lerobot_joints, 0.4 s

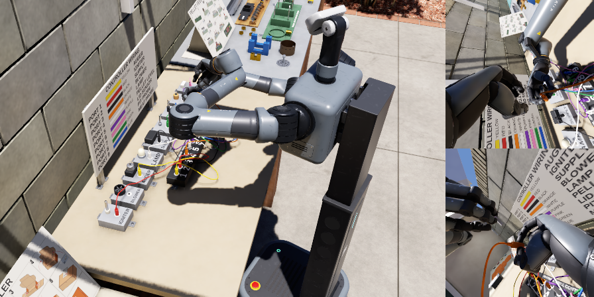R joints 31 21 -18 75 127 -69 -5, 547 25 225, -60 80 4, 79 57 23, 0, tips 16 34 107, 25 55 109, 6 45 63, -14 43 57. L joints 79 55 -75 131 38 -77 33, 536 7 313, 50 36 -79, -59 81 0, 25, tips 17 -26 124, 25 -68 124, 6 -67 125, -13 -40 66. Torso joints 743. Base. Camera -343 1288 1361, 38 -64 -66, -85 -53 3
{"right_j1.pos": 30.8, "right_j2.pos": 21.0, "right_j3.pos": -18.4, "right_j4.pos": 74.9, "right_j5.pos": 127.1, "right_j6.pos": -69.2, "right_j7.pos": -4.8, "right_grip.pos": 0, "right_thumb_x.pos": 16.3, "right_thumb_y.pos": 33.7, "right_thumb_z.pos": 106.9, "right_index_x.pos": 24.7, "right_index_y.pos": 55.3, "right_index_z.pos": 108.8, "right_middle_x.pos": 5.6, "right_middle_y.pos": 45.0, "right_middle_z.pos": 63.4, "right_ring_x.pos": -13.5, "right_ring_y.pos": 42.6, "right_ring_z.pos": 56.7, "left_j1.pos": 79.0, "left_j2.pos": 54.6, "left_j3.pos": -74.6, "left_j4.pos": 130.9, "left_j5.pos": 37.5, "left_j6.pos": -77.1, "left_j7.pos": 33.3, "left_grip.pos": 26, "left_thumb_x.pos": 16.5, "left_thumb_y.pos": -26.2, "left_thumb_z.pos": 123.6, "left_index_x.pos": 25.4, "left_index_y.pos": -67.6, "left_index_z.pos": 124.3, "left_middle_x.pos": 5.6, "left_middle_y.pos": -67.3, "left_middle_z.pos": 124.6, "left_ring_x.pos": -13.1, "left_ring_y.pos": -40.2, "left_ring_z.pos": 66.5, "t1.pos": 743.1, "forward.pos": 0.0, "left.pos": 0.0, "turn_left.pos": 0.0}

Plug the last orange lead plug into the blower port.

{"right_j1.pos": 30.8, "right_j2.pos": 21.1, "right_j3.pos": -18.4, "right_j4.pos": 74.9, "right_j5.pos": 127.1, "right_j6.pos": -69.2, "right_j7.pos": -4.8, "right_grip.pos": 0, "right_thumb_x.pos": 19.3, "right_thumb_y.pos": 43.6, "right_thumb_z.pos": 102.0, "right_index_x.pos": 23.7, "right_index_y.pos": 45.7, "right_index_z.pos": 103.5, "right_middle_x.pos": 5.6, "right_middle_y.pos": 45.2, "right_middle_z.pos": 64.0, "right_ring_x.pos": -13.5, "right_ring_y.pos": 42.7, "right_ring_z.pos": 57.0, "left_j1.pos": 76.0, "left_j2.pos": 53.4, "left_j3.pos": -77.7, "left_j4.pos": 129.7, "left_j5.pos": 31.7, "left_j6.pos": -76.1, "left_j7.pos": 34.7, "left_grip.pos": 25, "left_thumb_x.pos": 16.4, "left_thumb_y.pos": -26.3, "left_thumb_z.pos": 123.6, "left_index_x.pos": 25.5, "left_index_y.pos": -67.3, "left_index_z.pos": 124.3, "left_middle_x.pos": 5.6, "left_middle_y.pos": -67.5, "left_middle_z.pos": 124.1, "left_ring_x.pos": -13.2, "left_ring_y.pos": -40.2, "left_ring_z.pos": 66.6, "t1.pos": 743.1, "forward.pos": 0.0, "left.pos": 0.0, "turn_left.pos": 0.0}
